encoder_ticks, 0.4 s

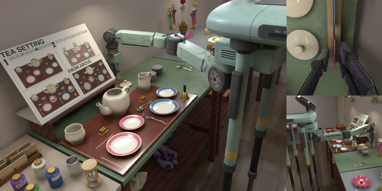R joints 21 98 -87 54 -86 96 -67, 894 72 49, 2 0 -100, 98 19 2, 20. Torso joints 544. Base. Camera -219 843 643, 66 -57 -49, -69 -72 -9
2291,3159,1060,2667,1066,3138,1282,20,544,0,0,2048

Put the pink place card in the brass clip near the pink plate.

2292,3157,1063,2664,1070,3138,1278,0,544,0,0,2048
